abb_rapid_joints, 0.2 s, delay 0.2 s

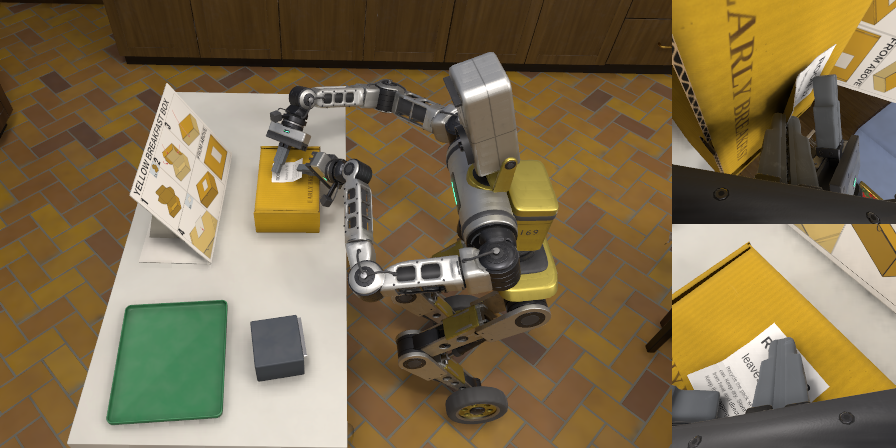R joints 70 52 -54 87 -78 68 -33, 564 -200 101, 37 65 -67, 87 -49 0, 0. L joints 72 -1 -73 96 -155 68 164, 491 -192 106, 68 -56 -47, 57 -1 82, 0. Torso joints 235. Base. Camera 460 991 1287, -4 -64 -77, -100 3 2
T_ROB_R: MoveAbsJ [69.9,52.3,-54.0,86.7,-78.5,67.5,-33.2], vmax, fine, tool0;
T_ROB_R: g_MoveTo 0.0;
T_ROB_L: MoveAbsJ [72.1,-0.6,-73.3,95.6,-155.0,67.8,164.3], vmax, fine, tool0;
T_ROB_L: g_MoveTo 0.2;
Set_torso [235.0];
Set_base [0.0,0.0,0.0];

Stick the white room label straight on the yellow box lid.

T_ROB_R: MoveAbsJ [69.4,52.8,-54.0,87.6,-78.5,67.2,-32.9], vmax, fine, tool0;
T_ROB_L: MoveAbsJ [72.1,-0.6,-73.3,95.6,-154.9,67.7,164.3], vmax, fine, tool0;
T_ROB_L: g_MoveTo 0.0;
Set_base [0.1,-0.1,0.0];
